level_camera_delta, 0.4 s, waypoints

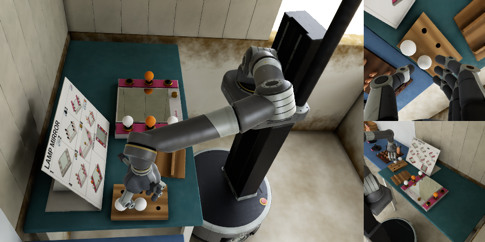R -33 973 537, 0 100 0, 71 0 70, 49, tips 0 -37 176, 30 34 178, 0 35 178, -30 35 178. Base. Camera 1923, 8 73 68, 99 -11 0

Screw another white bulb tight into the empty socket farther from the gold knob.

R499534500500500500499t500502500i500500500m500498500r500500500 B500500500
